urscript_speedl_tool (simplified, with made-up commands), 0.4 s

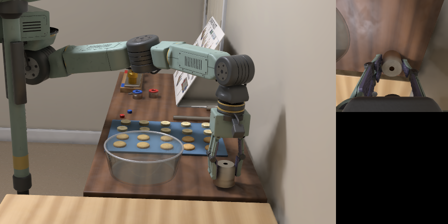R 164 517 1088, 0 100 0, 99 0 14, 49. Base. Camera 558, 2 33 94, 100 -5 0

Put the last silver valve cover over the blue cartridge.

speedl(in_tool([0.080, -0.015, -0.148, 0.00, 0.00, 0.00]), a=5)
rq_move(163)
set_base([0.000, 0.000, 0.000])
